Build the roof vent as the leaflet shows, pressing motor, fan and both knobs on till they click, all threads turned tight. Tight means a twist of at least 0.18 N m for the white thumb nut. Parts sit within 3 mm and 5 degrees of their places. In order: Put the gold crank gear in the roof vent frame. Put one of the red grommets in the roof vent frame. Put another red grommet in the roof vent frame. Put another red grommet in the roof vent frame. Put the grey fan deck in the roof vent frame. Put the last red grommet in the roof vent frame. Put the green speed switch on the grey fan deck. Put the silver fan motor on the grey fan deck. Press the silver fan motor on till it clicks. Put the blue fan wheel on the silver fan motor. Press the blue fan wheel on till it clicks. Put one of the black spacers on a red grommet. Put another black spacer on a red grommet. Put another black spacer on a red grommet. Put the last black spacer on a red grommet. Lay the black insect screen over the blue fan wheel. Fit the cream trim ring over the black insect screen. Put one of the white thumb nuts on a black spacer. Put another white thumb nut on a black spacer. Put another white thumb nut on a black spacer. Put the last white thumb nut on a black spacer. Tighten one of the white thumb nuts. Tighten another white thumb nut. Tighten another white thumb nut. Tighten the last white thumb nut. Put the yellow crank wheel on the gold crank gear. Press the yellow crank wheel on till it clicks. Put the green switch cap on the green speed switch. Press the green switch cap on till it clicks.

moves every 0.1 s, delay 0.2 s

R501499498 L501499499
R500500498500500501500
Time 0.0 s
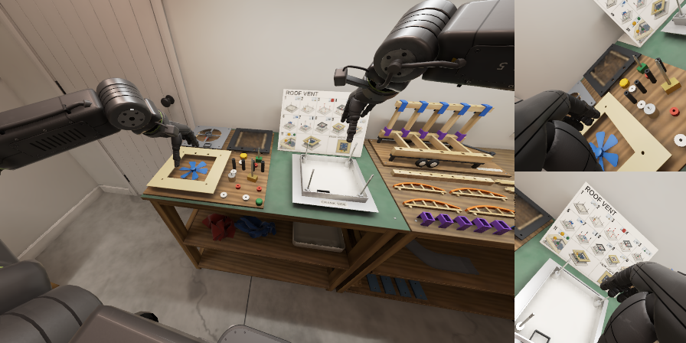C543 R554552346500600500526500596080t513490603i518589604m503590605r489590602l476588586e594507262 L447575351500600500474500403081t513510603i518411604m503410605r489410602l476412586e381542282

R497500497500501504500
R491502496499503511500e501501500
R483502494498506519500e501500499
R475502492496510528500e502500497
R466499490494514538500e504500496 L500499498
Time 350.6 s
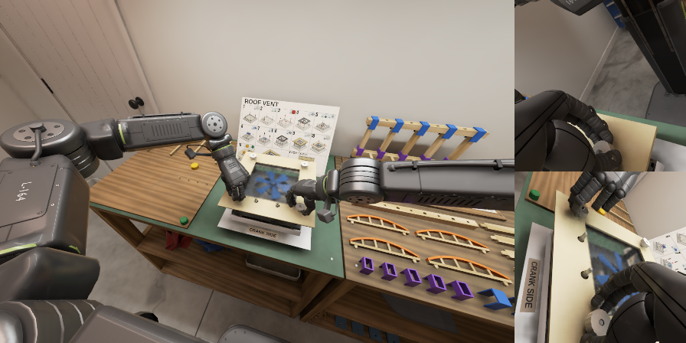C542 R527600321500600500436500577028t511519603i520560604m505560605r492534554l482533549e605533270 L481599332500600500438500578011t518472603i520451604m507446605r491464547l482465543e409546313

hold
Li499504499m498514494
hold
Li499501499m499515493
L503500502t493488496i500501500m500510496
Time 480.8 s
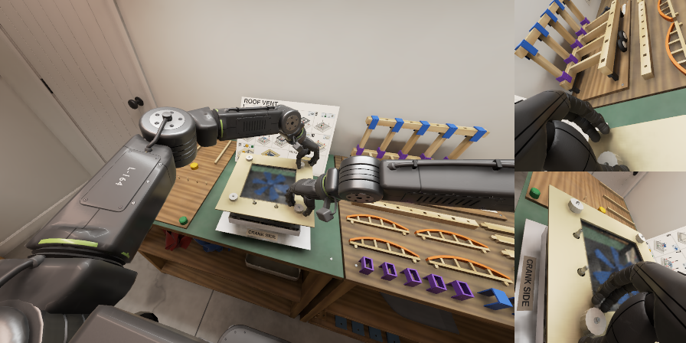C542 R527600321501600500436501577034t512517604i520564605m506564605r492534556l482533550e605534271 L540598369499600499405499468039t520490605i520438605m505438605r492467555l482467550e456546325

Ri501504502 L495500474t499499500
L506500467
L516501473i500506500
Rt499500501 L526501489i500506500e523498499
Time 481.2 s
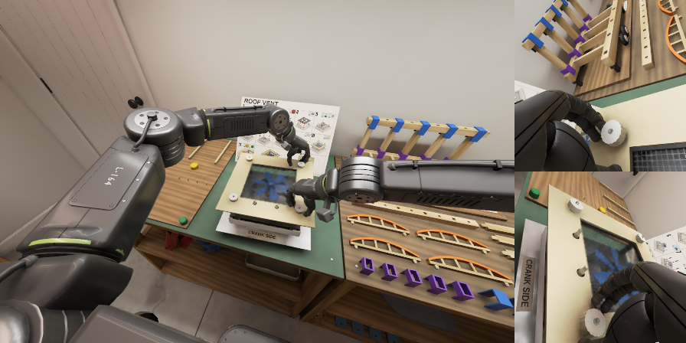C543 R527600321501600500436501577035t512514604i520562605m505563605r492534556l482533550e606534270 L534599367500600500406500467036t512484604i520432605m505437605r492467555l482467550e447545324

Ri500505502m501499500 L525501511i500502500e534507500
L514500532e532515500
Rt499499500 L493501535i500499500e513514501
Rt499499500 L473501524e487507502
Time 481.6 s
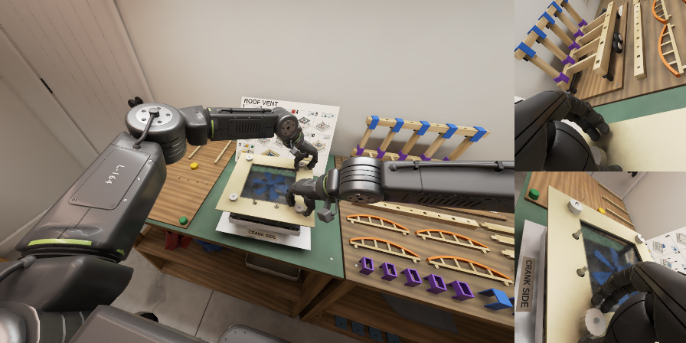C542 R527599321500600501436500577034t512516605i520563606m505563606r492534556l482533550e606534270 L541598364500600500405499468033t512484604i520438605m505437605r492467555l482467550e455545324

L469501507t492493499e472498501
Rm499499499 L480501488t496494499
L495500474t499498500
Ri501506500 L505500467t501500500
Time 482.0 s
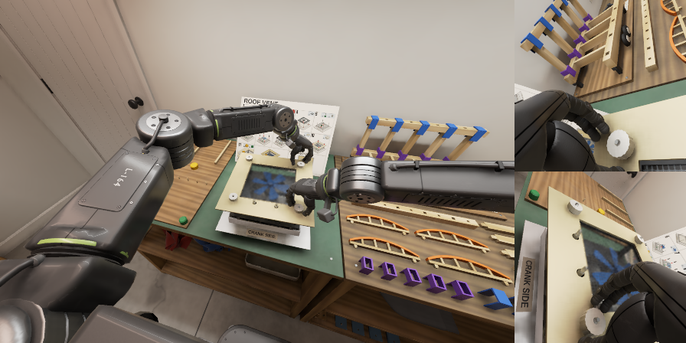C543 R527599321500600501436499577034t512515605i520562606m506562606r492534556l482533550e606535270 L534599371500600499405500467034t512484604i520438605m505438605r492467555l482467550e450546324

Rm500501500 L515501473
Rt499500500i500506500 L525501489i500505499
L525501512m500505499
Rt500499500 L514501533i500501500
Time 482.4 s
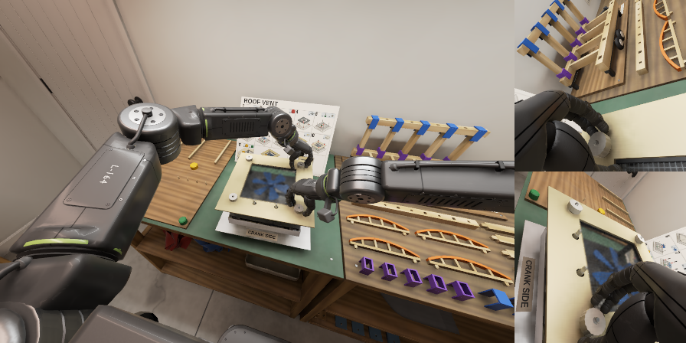C543 R527599321500600500436500577034t512516604i520563605m505562605r492534556l482533550e605534270 L536599362500600500405500467035t512484604i520437605m505435606r492467555l482467550e449544324

Rm500500501 L493501535i500499500e513513501
L473501524t498499500e487503501
Ri501503502 L466501513t492493500e473498501
L474501504t495494500
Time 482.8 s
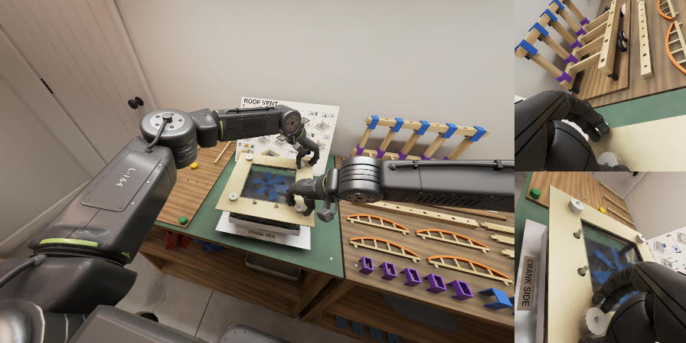C542 R527599321501600500436500577034t512517604i520564605m505563605r492534556l482533550e605534271 L539598370499600499405499467040t518490605i520438605m505438605r492467555l482467550e454548325

Rt501500501m500501501 Lt499498500
L496500499
Rm500502501 Lt501501500
Rm500502501 L500501500
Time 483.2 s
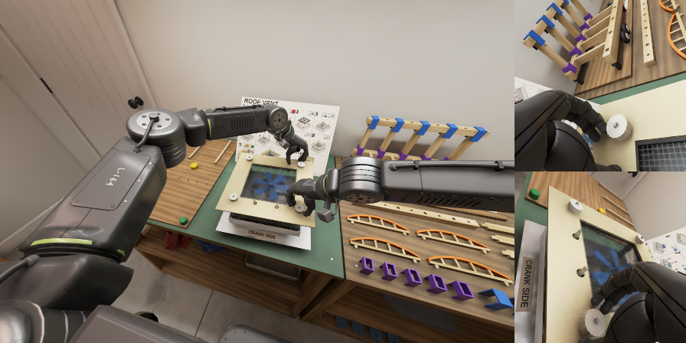C543 R527599321500600501436500577034t512515604i520562605m505561605r492534556l482533550e606534270 L532599371500600500405500467033t511483604i520437605m505438605r492467555l482467550e449547325

Ri500504501
hold
Rm500502501
L499501501
Rt501500500m500503500
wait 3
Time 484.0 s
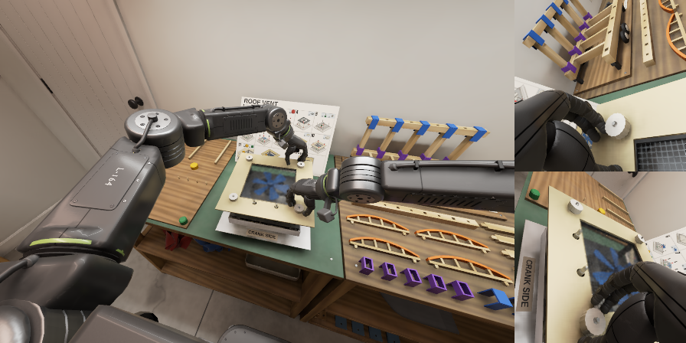C542 R527599321500600501436500577034t512516605i520563606m505563605r492534556l482533550e606534270 L532599371500600500405500468034t512484604i520437605m505438605r492467555l482467550e449547325

Rm500499500
Rm500498500
L500500499
L503500490
L506500480
L509501471
L513501468
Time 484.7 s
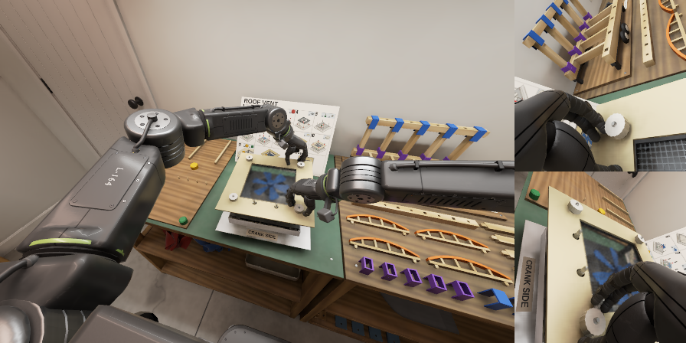C543 R527599321500600500436500577034t512516604i520563606m505563605r492534556l482533550e606534270 L532599371500600500405500467034t512484604i520437605m505438605r492467555l482467550e448547325

Ri500505501 L521500481i502507500
L528501499i501505500
Rt501501501 L520501522i500501500m501505499
L504502536m500501500
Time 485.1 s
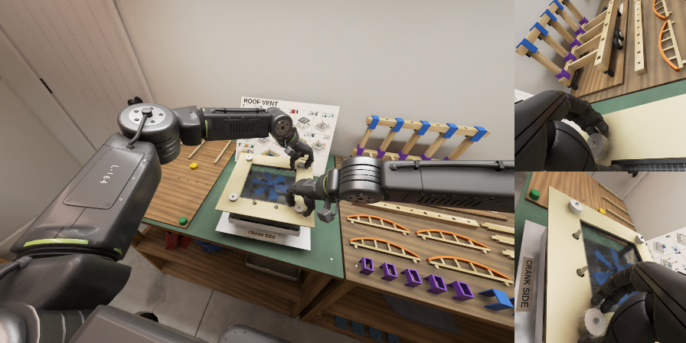C543 R527599321500600500436500577034t512516604i520563605m505563605r492534556l482533550e606534270 L537599362500600500405500467035t512484604i520437605m505436605r492467555l482467550e450544324

L482501531e500509501
Rt502500500i500504500 L468501517e478500501
Ri500503500m500498499 L474501497t494493499
L487501480t499498500
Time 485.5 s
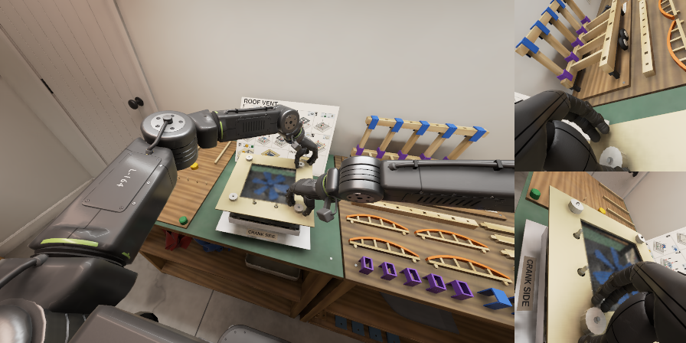C542 R527599321501600500436500577034t512517605i520564605m505564606r492534556l482533550e605534270 L538599371500600499405499467037t515487605i520438605m505438605r492467555l482467550e453548325

Rt502500500 L501500470
L511501467
Rm500499500 L521500481i501506500
Ri500504502 L528501498i500505500
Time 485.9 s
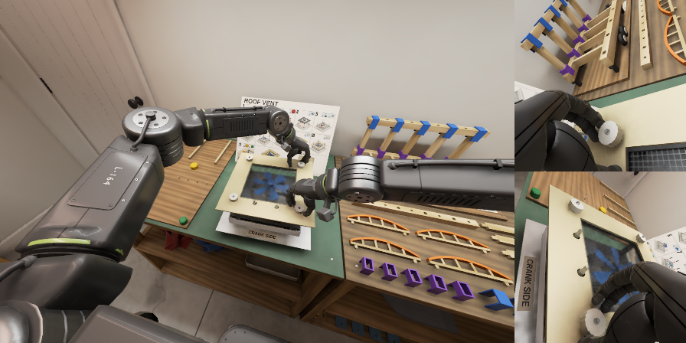C543 R527599321501600499436501577035t512515604i520563604m505563605r492534556l482533550e605534270 L534599367500600500405500467036t512484604i519432605m505438605r492467555l482467550e448545324

Rt502501501i500503502 L520500522i500501500m501505499
Rt503501501 L504501536m501501500
L482501531e498509500
Rm499498500 L468501516m500499500e477501501
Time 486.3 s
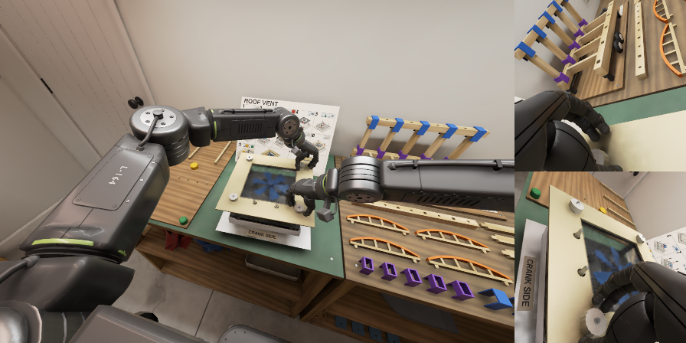C542 R527599321501600500436500577034t512516604i520563605m506563605r492534556l482533550e605534270 L541599366499600499405499468035t514485605i520438605m505438605r492467555l482467550e455547325

L474502496t495493499e470495500
L488501480t499498499e476490499
Rm500498500 L501500470t500499500e487488499
L511501468e496487498
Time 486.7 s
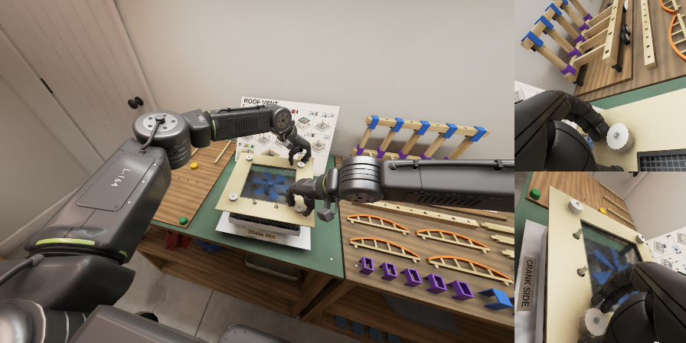C543 R527599321501600500436501577034t512516605i520562605m505563605r492534556l482533550e606534270 L534599370500600500405500467034t512484604i520437605m505437605r492467555l482467550e449547324

L520501481
L527501499i500504500m501505500
L520500522i500501500m500505499
Rt503501500 L505501536m500501500
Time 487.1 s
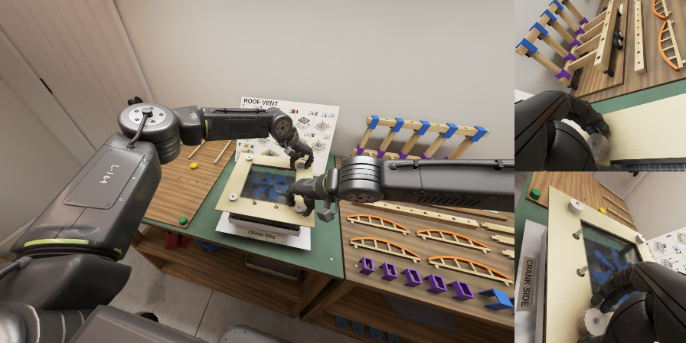C543 R527599321501600500436501577034t512516605i520563605m505563606r492534556l482533550e605534270 L536599363500600500405500467036t512484605i520437605m505434606r492467555l482467550e448544324

L482501530i500499500
L468501517
Rm499497499 L473501498t491493499
L488501480t498498499e477488499
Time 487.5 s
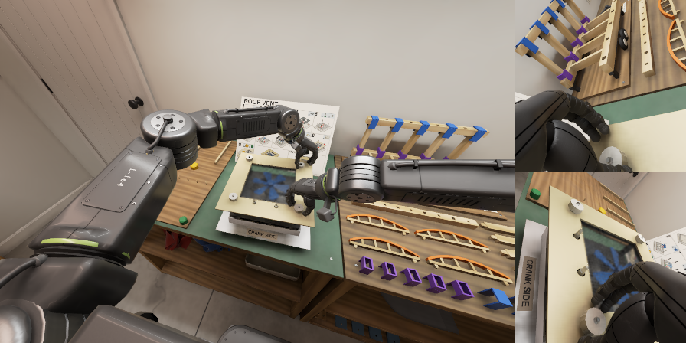C542 R527599321501600500436500577034t512517605i520563605m506563606r492534556l482533550e605534271 L538599371500600499405499467037t516487605i520438605m505438605r492467555l482467550e453548325

Rt503501500 L502500470
Rm500498499 L511500468
L521501480i501507500
Rt503502500 L528501498i500506499m501505499
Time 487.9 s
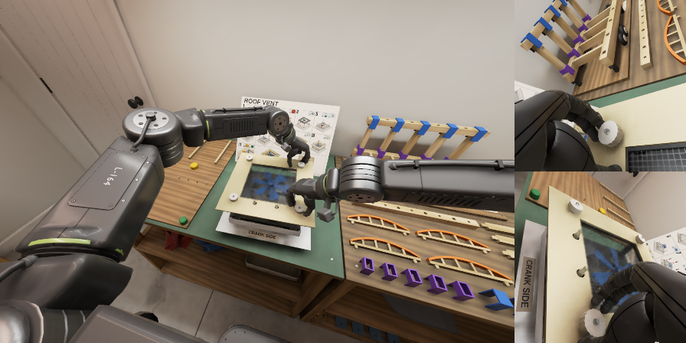C543 R527599321501600500436500577034t512515605i520562605m505562605r492534556l482533550e606534270 L534599367500600500406500467036t512483604i519431606m505437605r492467555l482467550e448546324

Rm500498499 L520501522t500500501i500502500
L504501537i500499500m500501500
Rm500499500 L482501531
Rt503501500m500501501 L467501517i500499500
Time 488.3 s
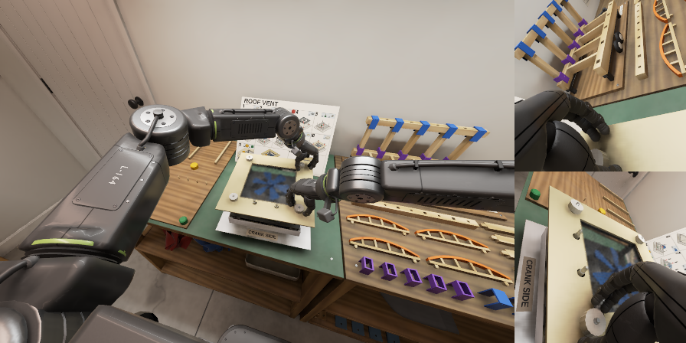C542 R527599321500600500436500577034t512516604i520563605m505562605r492534556l482533550e606534270 L540599364500600500405499468033t512484604i520439605m505437605r492467555l482467550e453546325

L473501497t492492499e470493500
Rm500501500 L487501480t498498499
L501500470
Rm500502500 L510500468t501501500
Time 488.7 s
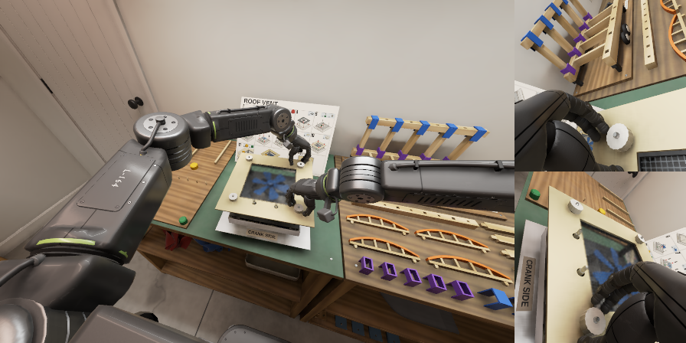C543 R527599321500600500436500577033t513516604i520562605m505561605r492534556l482533550e606534270 L534599370500600500405500467033t512483605i520437605m505438605r492467555l482467550e449547324

L521500480i501507499
L528501498i500506499
L520501522i500501500m501504499
Rt502501500i500503501 L507501537
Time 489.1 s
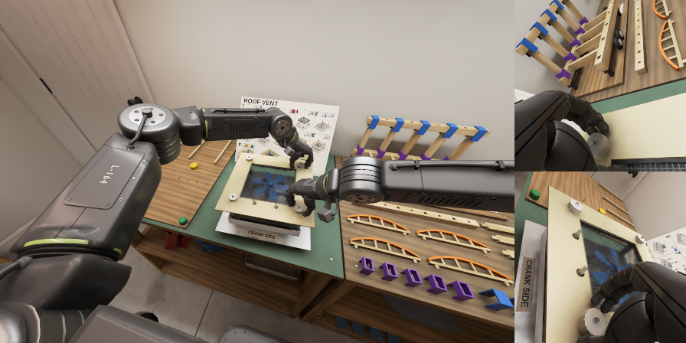C543 R527599321500600500436500577034t513516604i520563605m505563605r492534556l482533550e606534270 L537599362500600500405500467035t513484604i520438605m505436606r492467555l482467550e450545324

L497501534
Rt501500500m500499500 L494501523
Rt501500501 Lt490490499m500499500
Ri500502501 Lt493490499
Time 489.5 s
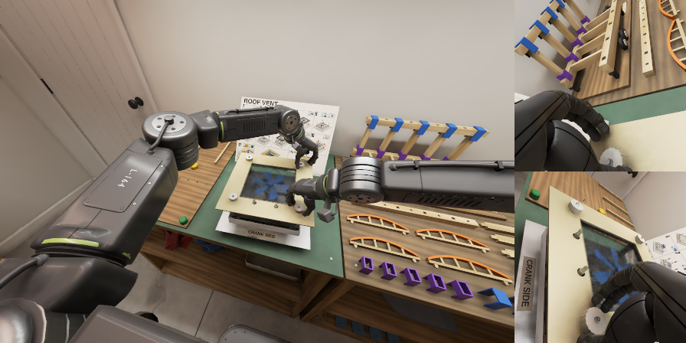C542 R527599321500600501436500577034t514517604i520564605m505563605r492534556l482533550e606535270 L540599370499600499405499468042t522492605i520438605m506438605r492467555l482467550e456548325

Rt500501501 Lt498496499
Lt500500501
L497500500t502502500
L485500498e483496501
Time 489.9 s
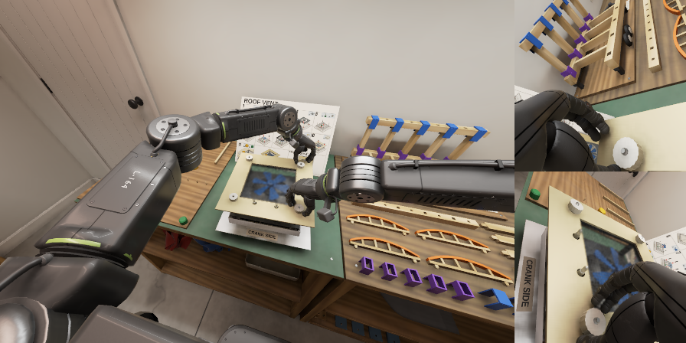C542 R527599321501600500436500577033t514517605i520563605m505562605r492534556l482533550e605534270 L540599373500600499405500468032t511482604i520438605m506437605r492467555l482467550e457550324

Rt499500500 L473500494t501501500e469491501
L477500485
L489501476
L502501470
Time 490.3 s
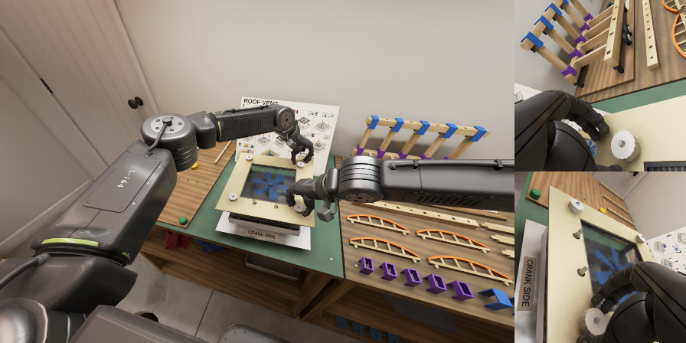C543 R527599321501600500436501577033t514517605i520563605m505562605r492534556l482533550e605534270 L536599372500600500405500468034t512484604i520438605m506437605r492467555l482467550e453548325

L511501468
L521500480i501507499
Rt498501500i500503502m500501501 L528500498i500505500m500505500
L520500523i500501500m500505500
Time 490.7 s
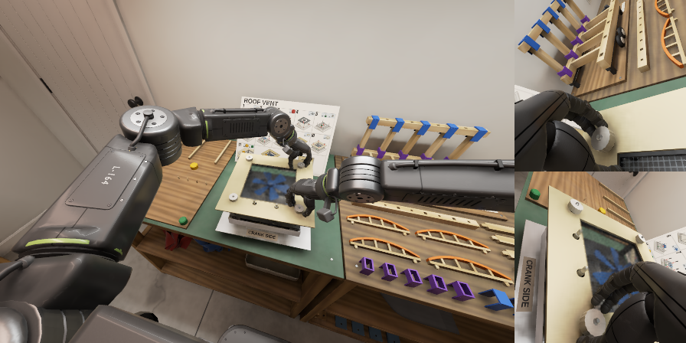C543 R527599321501600500436500577034t514516605i520562605m505562605r492534556l482533550e605534270 L535599363500600500406500467038t513484604i520436605m505432606r492467555l482467550e448544324

L505502537m500501500
Ri501503501 L482502531i500499500
L468501516e477501501
Rt498499500 L473501497t494492499e470493500
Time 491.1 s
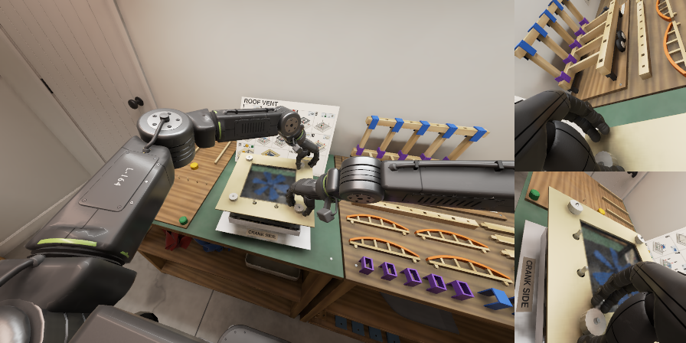C542 R527599321500600501436499577033t513517605i520563606m505563606r492534556l482533550e606535270 L540599369499600499405499468040t518490605i520438605m505438605r492467555l482467550e455549325

L488500480t498497500e477487499
Rm500501500 L502500470t500499500
L509501469
L511501486i501507500
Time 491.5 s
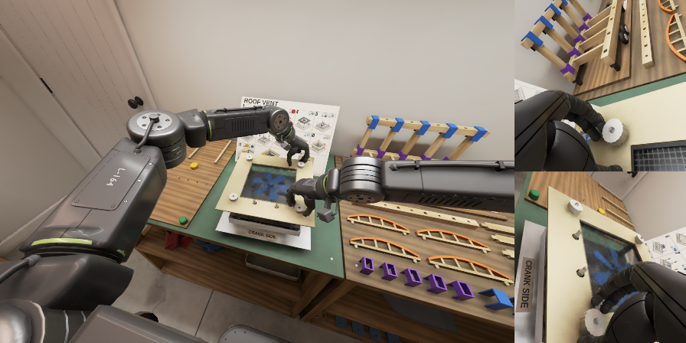C543 R527599321500600500436500577033t513516605i520562606m505562605r492534556l482533550e606534270 L534599368500600500406500467036t512483604i519433606m505437605r492467555l482467550e448546324

L510501506499497500500i500505499m501505499
L507501516499479500500i500501500m500506499
Ri501503500 L504501514500458500500m500504499e519469494
L502500507500441500500
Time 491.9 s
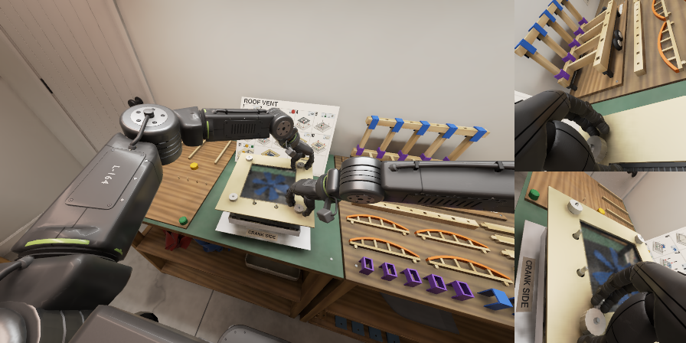C542 R527599321500600501436500577033t513517604i520563606m505563605r492534556l482533550e606535270 L536599364500600500406500467034t513483605i520438605m506435606r492467555l482467550e448545325

Rt497500500 L500500502501433500500m500500501e529465490
L500500502501429500500i500498500m500499500e534487493
Ri501503501 L500500502501428500500
Rm500499500 L501500502502427500500m500498500e553501489
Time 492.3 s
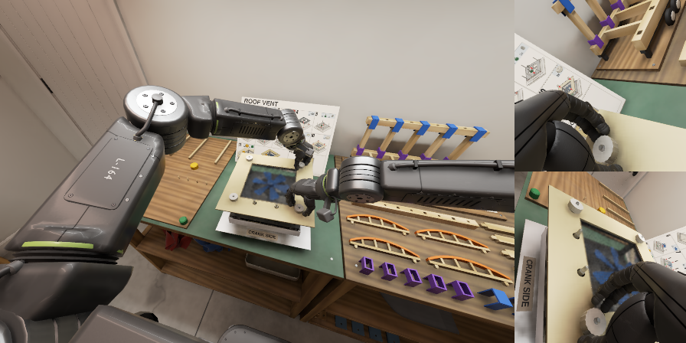C542 R527599321501600500436501577034t513517604i520563605m505564605r492534556l482533550e605534270 L537599367499600498441498419032t513484605i520438605m505439605r492467555l482467550e457534322

L500500501502430500500
Ri501503502 L500500500501448501500m500499500
hold
L500500499500487501500
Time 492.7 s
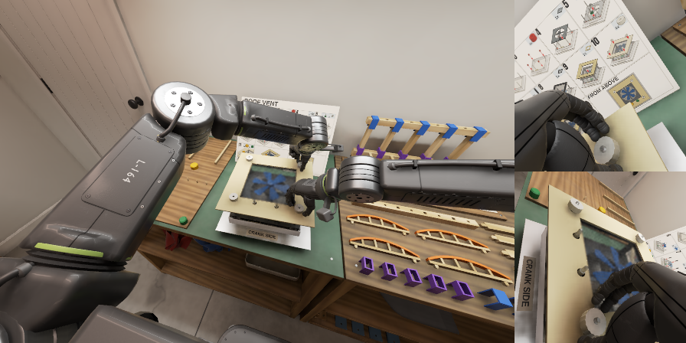C542 R527599321501600500436501577034t513516604i520563605m505563605r492534556l482533550e605534270 L537599367500600499504499400034t513484605i520437605m505437605r492467555l482467550e469535320

Rt497499500 Li500501500
Ri500503501
hold
Lt500497500i500502500m500502500
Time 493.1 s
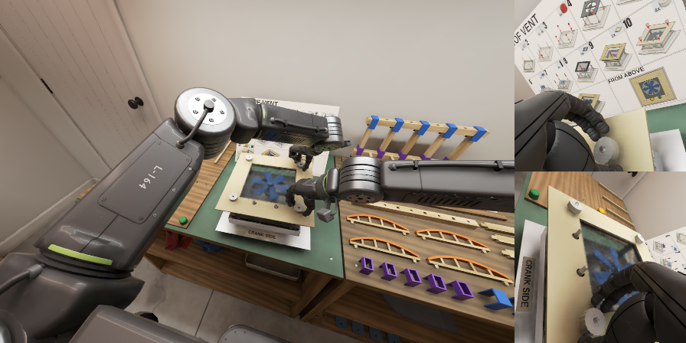C542 R527599321500600500436500577034t513516604i520563605m505563606r492534556l482533550e605534270 L537599367500600500530500405034t513484605i520437605m505437605r492467555l482467550e475536318

L499501501t500495500i500505500m500504500
L498501502
L498501502500501499500t500496500i500505500m500504500
Lt500498500i500505500m500504500
L499500501500502500500t500501500i500505500m500504500e499497499
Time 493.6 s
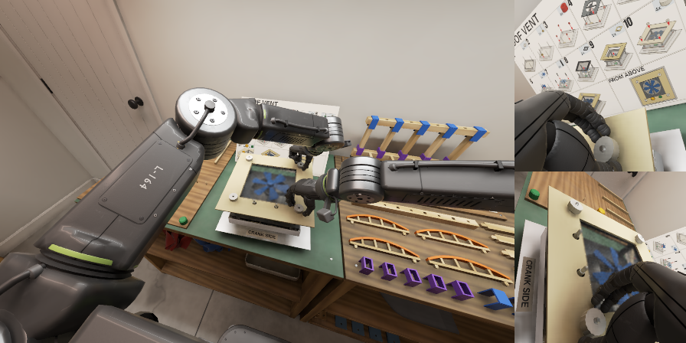C542 R527599321500600500436500577034t512516604i520563605m505563606r492534556l482533550e605534270 L537599367500600500530500405026t513480605i520442605m505440605r492467555l482467550e476536318

L499501501500502500500i500505500m500504500e500497499
Rt498499501 L499501501500502500500i500505500m500504500
L499501501500504500500t500499500i499500500m500504501
L500500501500514500500m500504501
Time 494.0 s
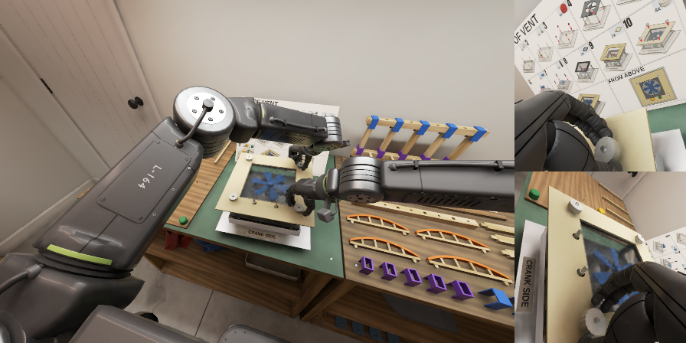C542 R527599321500600500436500577034t512516604i520563605m505563606r492534556l482533550e605534270 L537599367500600500528500404022t513481605i520447606m505445605r492467555l482467550e475535318

Ri501502501 L500500501500526500500i500499500m500505500
L500500500500536500500t501487497i499508498m500504498r500499500l500500499
L500501500500540500500t502478493i499512496m499508495r500500498l500500498e466497508
L500501500500542500500t501479494l501500498
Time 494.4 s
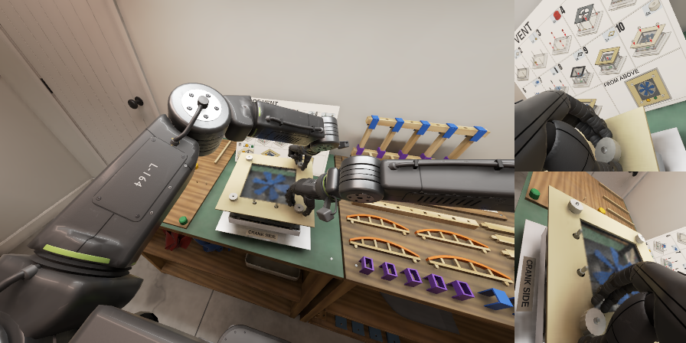C542 R527599321501600500436500577034t512516605i520563605m505563606r492534556l482533550e605534270 L537599368500600500513500401021t513481605i520446606m505449606r492467555l482467550e470534319

L501500500500542499500t500478493i498513496m500508496r500500497l501500498
Rt499499500 L501500500499542499500t499476491i498515495m500508496l501500498
L501500500499540499500t498473489i497516494m500510495r500500498e474509506
L501500500500530499500t497471488i497518493m500511494r500500498l500500498
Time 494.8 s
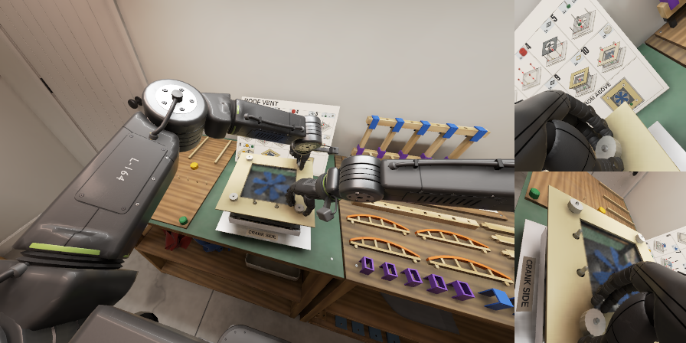C543 R527599321501600500436501577034t512516605i520562605m505563606r492534556l482533550e605534270 L537599367500600500469500405016t517478604i520447606m504450604r492466552l483467548e459535322

Lt495472488r500500498l500500498
Ri501504502 Lr500500498
Rt499500500 Lt493472488m500509495r500500498l500500498
hold
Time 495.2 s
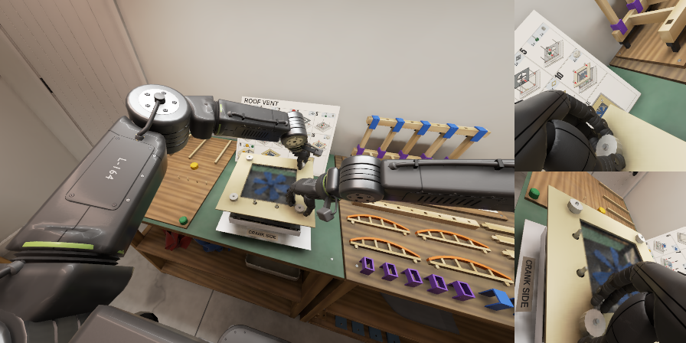C543 R527599321501600500436501577034t512515605i520562605m505563606r492534556l482533550e606534270 L537599367501600500442500419015t519477604i521447606m504451604r492467550l483467546e455536322

Rt499500499i501505501
L501500500500503501500t493470486i496519492m501511494r499499499l500499499
Rt500501500 L501500500500517501500t494469486
Rt500501500i501505501 L501500499500530501500i496520492m501512494
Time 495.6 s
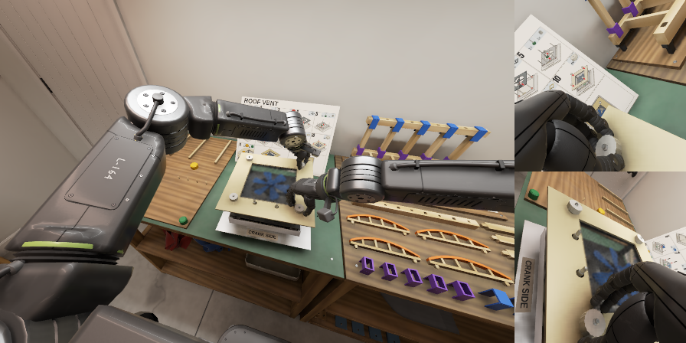C543 R527599321500600501436500577034t512515605i520561606m505563606r492534556l482533550e606534270 L537599367501600500441500420015t518477604i521447606m503451604r492467549l482467544e455536322

L501500499500529500500t493469485r500499499l500499499
Ri500505501
L501500499500509499500
Ri500506501
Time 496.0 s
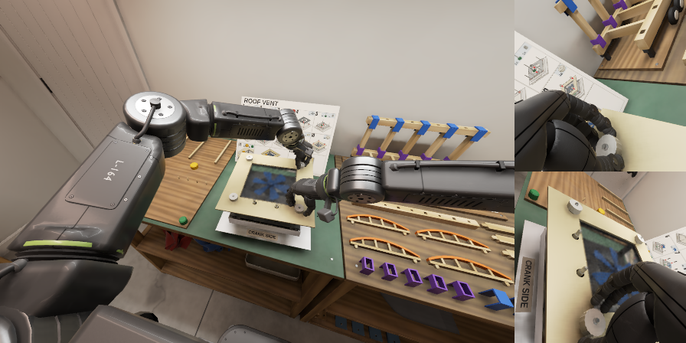C543 R527599321500600501436500577034t512515604i520562605m505563606r492534556l482533550e606534269 L537599367500600500425500434014t517477604i525450605m505451604r491466548l482466543e452540323

hold
Lt492468485i490517492r500499500
R500500500500500500500 L500500500500500500500
Rt500501501
